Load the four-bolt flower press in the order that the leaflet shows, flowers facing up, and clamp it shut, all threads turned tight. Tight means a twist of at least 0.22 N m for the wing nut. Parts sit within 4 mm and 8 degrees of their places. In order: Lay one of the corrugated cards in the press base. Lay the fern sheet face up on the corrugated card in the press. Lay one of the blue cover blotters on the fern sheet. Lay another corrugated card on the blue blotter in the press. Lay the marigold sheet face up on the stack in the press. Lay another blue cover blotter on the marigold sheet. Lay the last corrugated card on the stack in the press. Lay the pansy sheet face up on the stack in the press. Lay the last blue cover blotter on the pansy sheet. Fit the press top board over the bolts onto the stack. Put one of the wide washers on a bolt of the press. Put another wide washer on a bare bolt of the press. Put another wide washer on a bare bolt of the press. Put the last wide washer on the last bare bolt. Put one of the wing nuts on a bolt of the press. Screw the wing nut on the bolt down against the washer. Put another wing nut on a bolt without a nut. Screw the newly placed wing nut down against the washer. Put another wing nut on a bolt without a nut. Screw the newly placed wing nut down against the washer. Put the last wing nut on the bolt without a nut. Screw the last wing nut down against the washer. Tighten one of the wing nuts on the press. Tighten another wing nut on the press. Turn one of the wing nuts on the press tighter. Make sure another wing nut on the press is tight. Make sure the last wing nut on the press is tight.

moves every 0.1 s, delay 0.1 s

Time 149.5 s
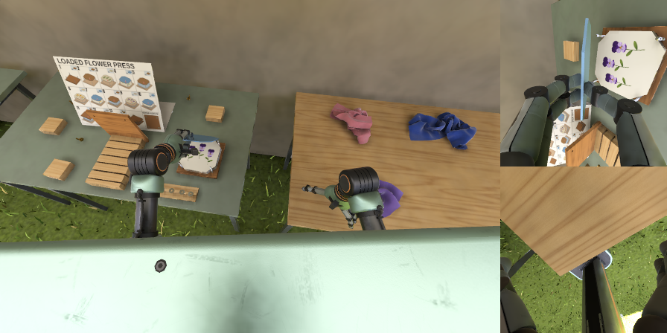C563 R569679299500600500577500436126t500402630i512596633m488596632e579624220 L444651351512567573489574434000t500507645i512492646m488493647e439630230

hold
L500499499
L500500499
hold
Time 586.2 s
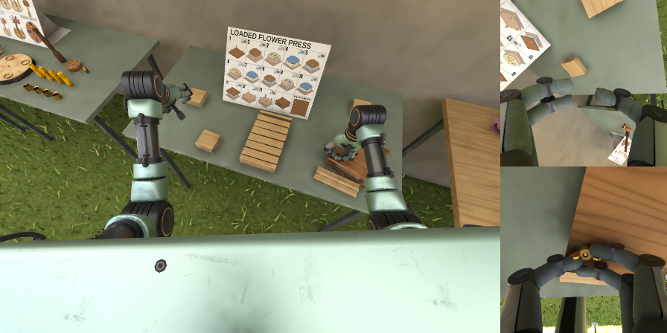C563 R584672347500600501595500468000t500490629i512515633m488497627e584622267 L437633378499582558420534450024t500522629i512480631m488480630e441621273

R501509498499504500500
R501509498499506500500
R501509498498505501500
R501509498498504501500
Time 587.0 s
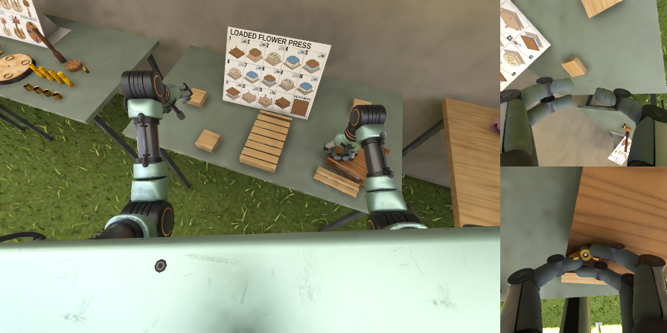C563 R584672347501600501594500465000t500490629i512515633m488497627e583622267 L437633378499582558420534450024t500522629i512480631m488480630e441621273

R501503498499500501500t500498500i500501500m500502500
R501500498499500501500t500497500i500503500m500503500
R500499498499499500500t500496500i500505500m500505500
R500498498500499500500t500491501i500509500m500512501
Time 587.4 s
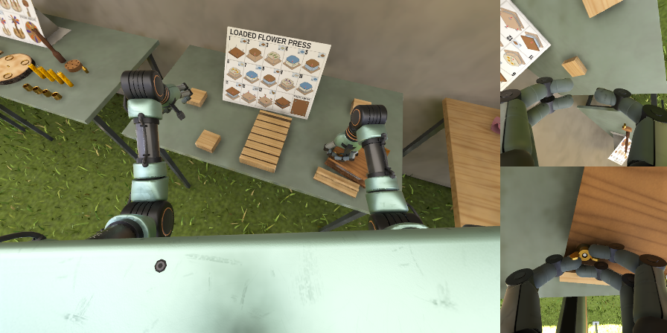C563 R584672346500600501595500468000t500489629i512514632m488498626e583622266 L437633377499582558420534450024t500522629i512480631m488480630e441621273

R500497498500498500500t500484500i500516499m500521503
R500495499500497500500t500483501i500517499m500518503
R500488499500497500500t500486501i500514499m500514503
R500482500501498500500t500499501i500501500
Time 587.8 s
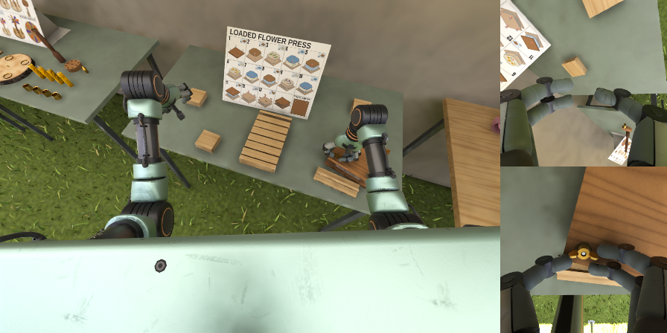C563 R584671345500600500596500472029t500475629i512526631m488516629e584622266 L437633377498582558420534450024t500522629i512480631m488480630e440621272

R500480500501498500500t500504500i500494500
R500482499500498500500t500506499i500492500
R499488499i500494500
Rt500502500
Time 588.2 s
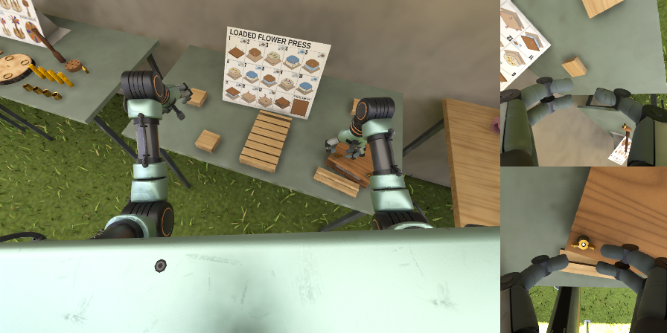C563 R584664345500600500597500476033t500474629i512526631m488522630e585621267 L437633377499582558420534450024t500522629i512480631m488480630e440621272

hold
hold
hold
hold
R519493486500480500500t500504500i500495500m500496500
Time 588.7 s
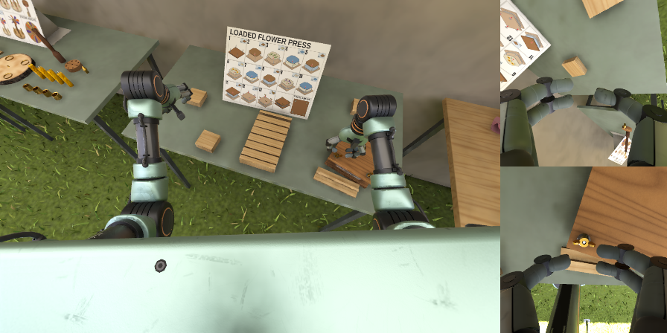C563 R584663345500600500597500476030t500476630i512523631m488522630e585621267 L437633377499582558420534450024t500522629i512480631m488480630e440621272

R537489473500460500500
R545493467500452500500t500504500
R543502468500452500500t500502498i500498499m500497499
R543511469500452500500t500501500i500499500m500499500
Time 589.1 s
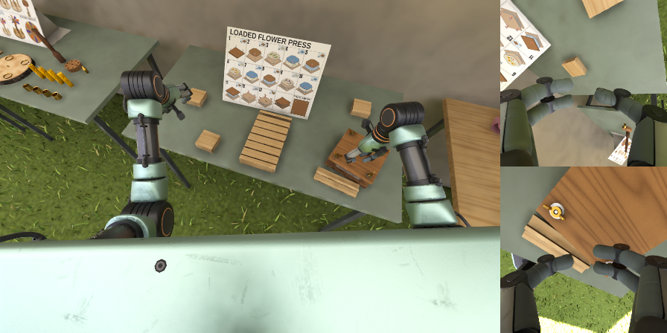C563 R598661335500600500595500532022t500480630i512519631m488519630e601616258 L437633377499582558420534450024t500522629i512480631m488480630e440621272

R538516472500455500500t500501499i500497499m500498499
R523511483500472500500t500500501i500500501m500501501
R508503493500489500500i500501500
hold
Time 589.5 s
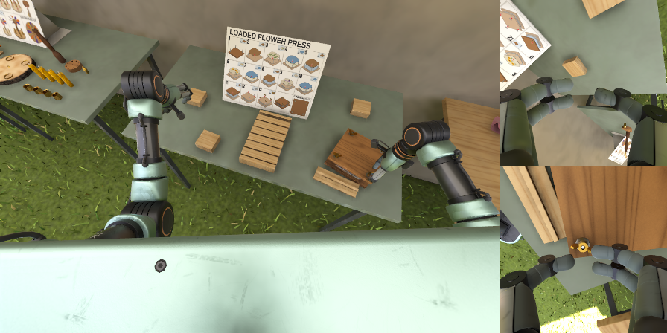C563 R612666326500600501567500575020t500481629i512517630m488518630e617604246 L437633377498582558420534450024t500522629i512480631m488480630e440621273

Ri500501500
R499499499
R499505499500499500500
R499511499
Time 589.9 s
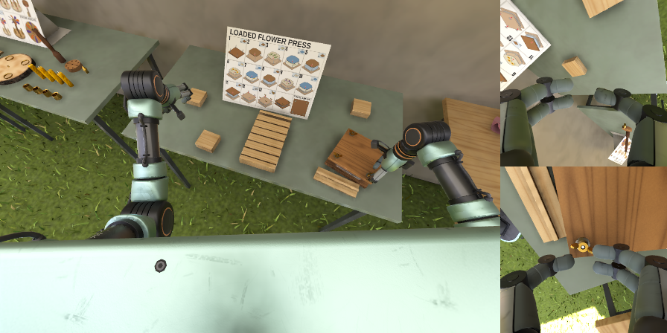C563 R612666326500600500566500575021t500480630i512518630m488519631e618604246 L437633377498582558420534450024t500522629i512480631m488480630e440621273

R499512499500499500500
R499510499
R499506499
R499501499500500499500
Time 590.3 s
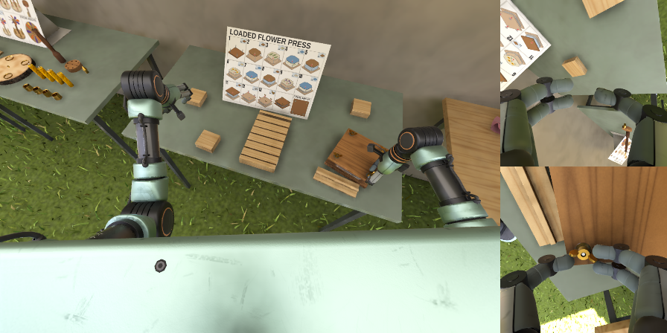C563 R612672326500600500565500576021t500480630i512518630m488519631e615607246 L437633377498582558420534450024t500522629i512480631m488480630e440621273

hold
hold
Rt500504500i500496500m500495500
Rt500505500i500495500
Rt500505500i500495500m500495500
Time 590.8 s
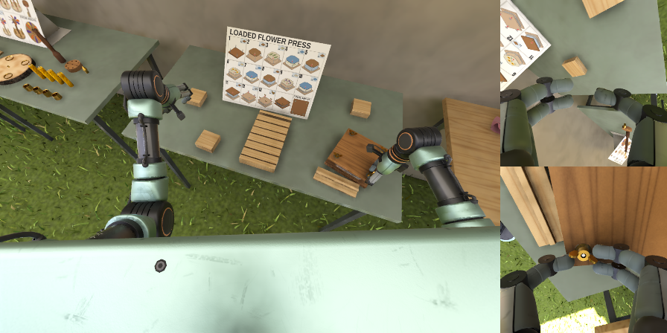C563 R612672326500600500565500576020t500481630i512518630m488518631e614608246 L437633377498582558420534450024t500522629i512480631m488480630e440621273

Rt500504500i500495500m500495500
R500499499t500503500i500495500m500495500
Rt500503500i500495500m500495500
Rt500499500i500501500m500494500
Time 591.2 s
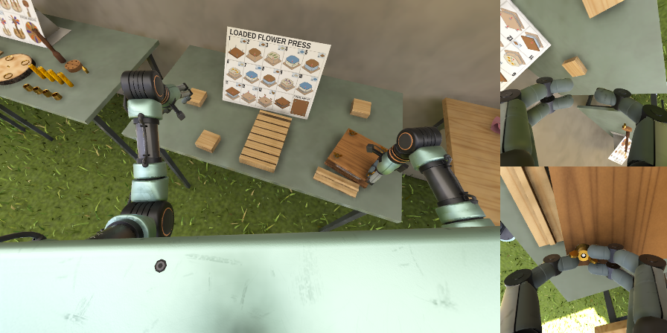C563 R612672326500600500565500576009t500486630i512512631m488512631e614608246 L437633377498582558420534450024t500522629i512480631m488480630e440621273

Rm500494499
Rt500503497i500497498m500498498
Rt500509494i500491496m500495496
R499499499t500510494
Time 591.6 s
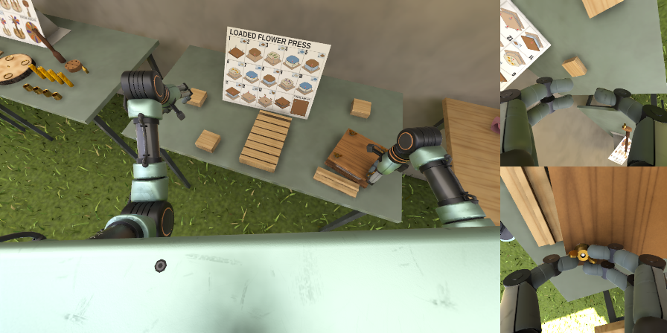C563 R612672326500600500565500576006t500486630i512512631m488506630e614608246 L437633377498582558420534450024t500522629i512480631m488480630e440621273

R499499499t500507497i500493497m500498499
Rt500508496i500491496m500499499
Ri500490496m500499500
Rt500510495i500489495m500498499
Rt500511494i500487494m500497499
Rt500512492i500486493m500496498
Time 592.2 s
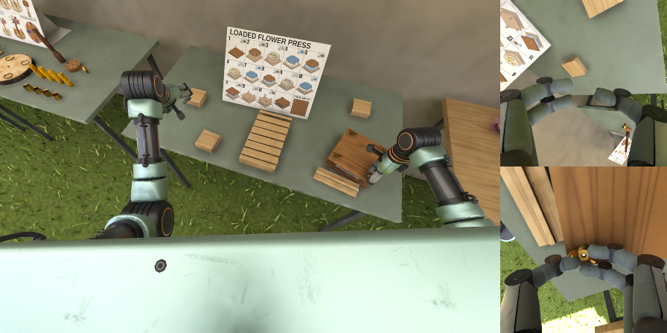C563 R612672326500600500565500576002t500488629i512512631m488502627e614608246 L437633377498582558420534450024t500522629i512480631m488480630e440621273

R500501500t500514490i500484491m500496497
Rt500515489i500483490m500496497
R500502499500504500500
R499503499500508500500t500516489i500481490m500496498
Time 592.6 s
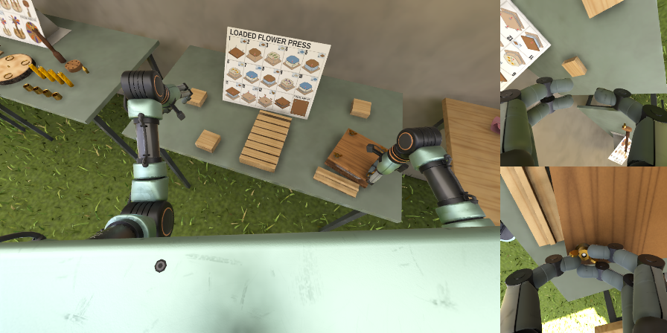C563 R612672326500600500565500576000t500488629i512513631m488499626e614608247 L437633378499582558420534450024t500522629i512480631m488480630e440621273

R499505499500511500500
R499507499500513500500
R500508499499516500500
R500509499499516501500
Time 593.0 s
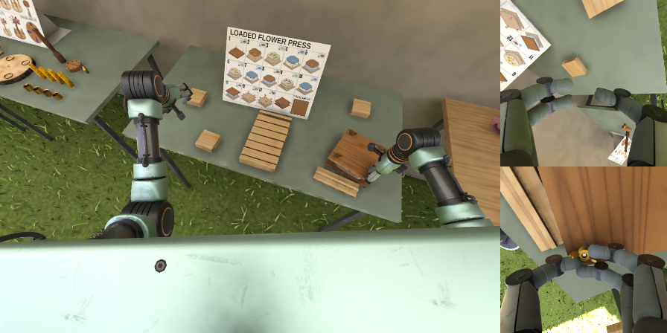C563 R612672326501600501575499566000t500489629i512513631m488498626e614608247 L437633378499582558420534450024t500522629i512480631m488480630e441621273

R500509500499511501500i500482491
R500508500
R500508500499502500500
hold
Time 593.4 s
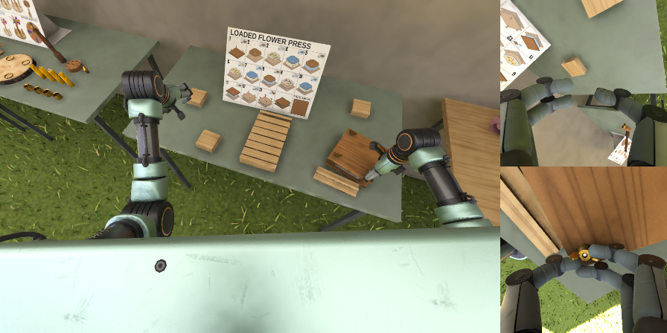C563 R612672326500600501583500555000t500489628i512514631m488498625e615608247 L437633378499582558420534450024t500522629i512480631m488480630e441621274

R500508500499503500500
R500508500499506500500
R500508500499508500500
hold
hold
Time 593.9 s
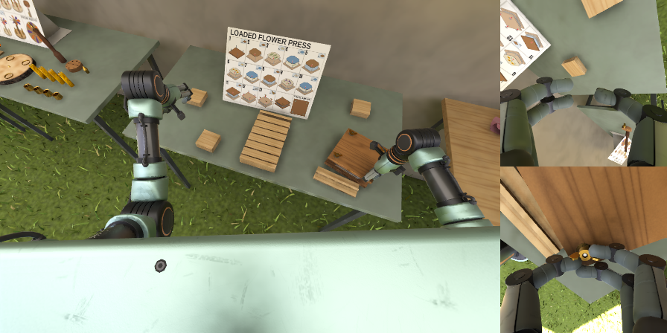C563 R612672326500600501585499553000t500489628i512514631m488498625e615608247 L437633378499582558420534450024t500522629i512480631m488480630e441621274

R500506500t500512493i500485493
R501504500499501500500t500504498i500494498m500499499
R501502500499500500500t500499500i500501500m500501500
R500500500499501500500t500498500i500502500m500502500
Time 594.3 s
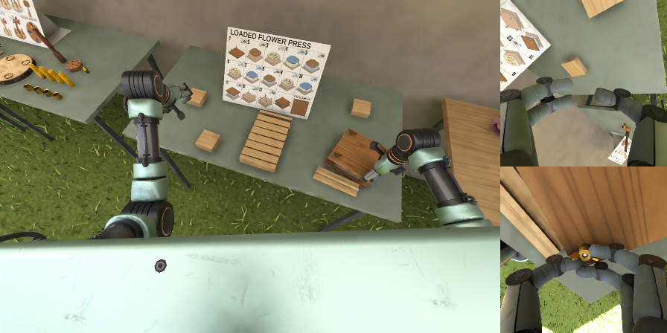C563 R612672326500600501585499553000t500489628i512514631m488498625e615608247 L437633378499582558420534450024t500522629i512480631m488480630e441621274

R500498500499500500500t500497500i500504500m500504500
R500497500500499500500t500495500i500506500m500505500
R500496500500498500500t500486502i500515500m500517503
R499494500500497500500t500479500i500522499m500521504
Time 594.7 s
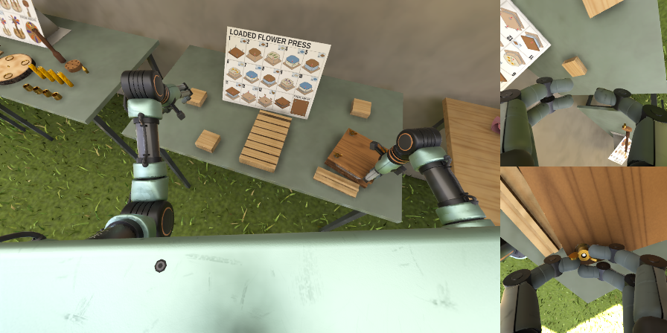C563 R611672325500600500583500555003t500487628i512514631m488500625e614608246 L437633378498582558420534450024t500522629i512480631m488480630e440621273

R499488499500498500500t500479500i500522499m500518504
R499483499500498499500t500486500i500508499m500515502
R500481499500498500500t500500501i500497500m500509501
R500482499500498500500t500505501i500493501m500506501
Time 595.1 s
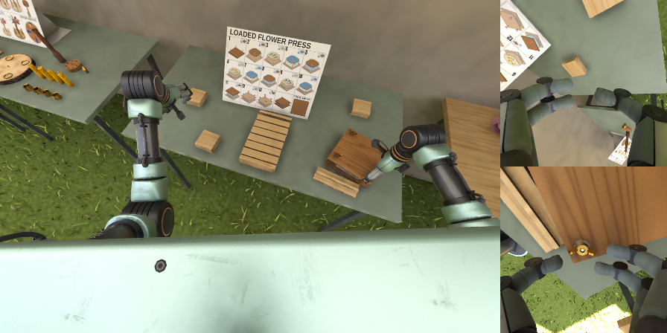C563 R611668326500600500581500559046t500465628i512535630m488522629e617606246 L437633377498582558420534450024t500522629i512480631m488480630e440621273

R499488498t500506501
R499495499t500504500
Rt500502500
hold
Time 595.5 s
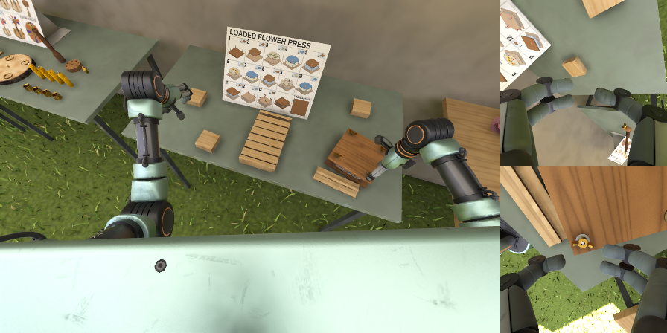C563 R611663326500600500580500560041t500470629i512529631m488527630e619603246 L437633377498582558420534450024t500522629i512480631m488480630e440621273

R499498503500499500500
R497492523500491500500
R494485546500482500500
R492481558500477500500
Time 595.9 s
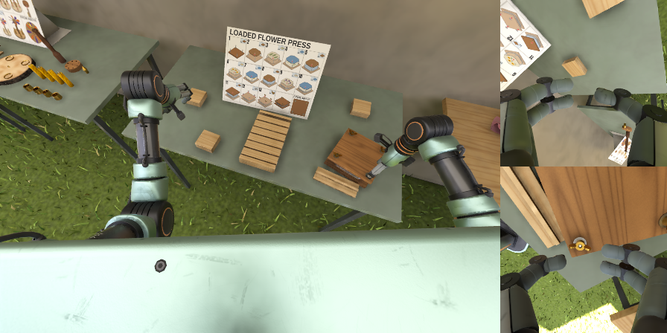C563 R611662330500600500576500565040t500471629i512528631m488527630e616606251 L437633378498582558420534450024t500522629i512480631m488480630e440621273

R491481559500477499500
R491481557500477499500
R492480557500477500500
R493480555501478500500
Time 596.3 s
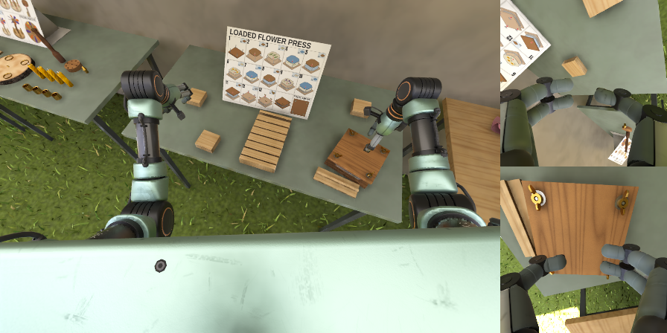C563 R608654355500600499550501586040t500471629i512528631m488527630e599609277 L437633377498582558420534450024t500522629i512480631m488480630e440621272

R494482551501479499500
R496488534501486499500
R498494514501494499500
hold
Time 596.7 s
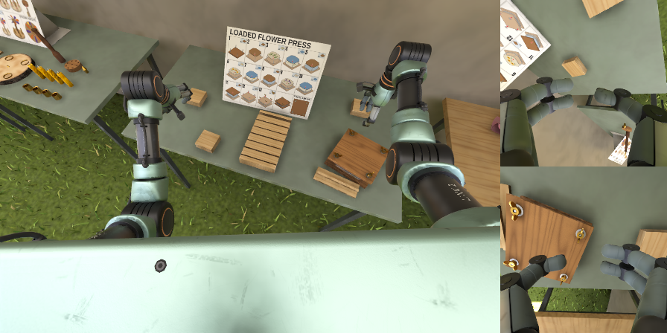C563 R605647376499600499523501597040t500471629i512528631m488527630e588596299 L437633377498582558420534450024t500522629i512480631m488480630e441621272

hold
hold
hold
hold
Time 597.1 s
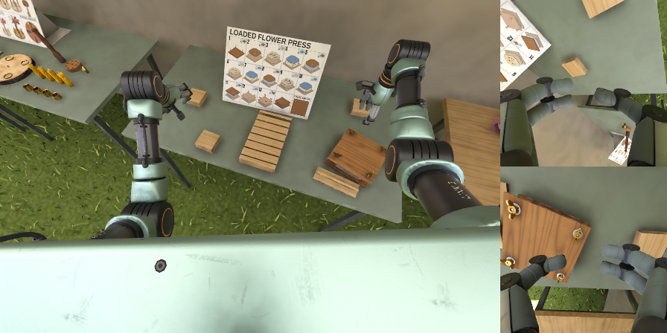C563 R605647377500600500522500598040t500471629i512528631m488527630e588596300 L437633377498582558420534450024t500522629i512480631m488480630e440621272

hold
hold
hold
hold
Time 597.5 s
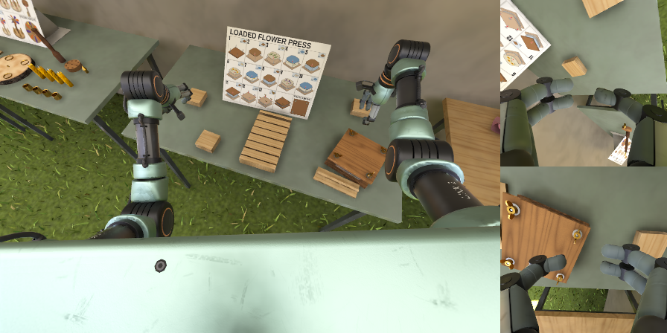C563 R605647377500600500522500597040t500471629i512528631m488527630e588596299 L437633377499582558420534450024t500522629i512480631m488480630e440621272

hold
hold
hold
hold
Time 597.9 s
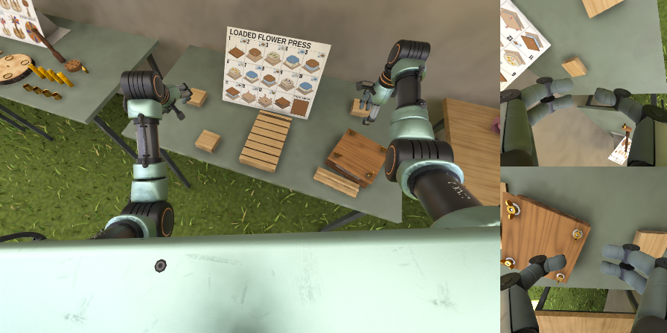C563 R605647377500600500522500597040t500471629i512528631m488527630e588596299 L437633377498582558420534450024t500522629i512480631m488480630e440621272

hold
hold
hold
hold
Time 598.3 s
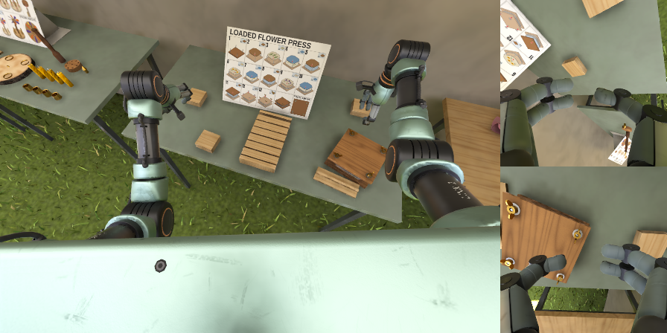C563 R605647377500600500522500597040t500471629i512528631m488527630e588596299 L437633377498582558420534450024t500522629i512480631m488480630e440621272

done
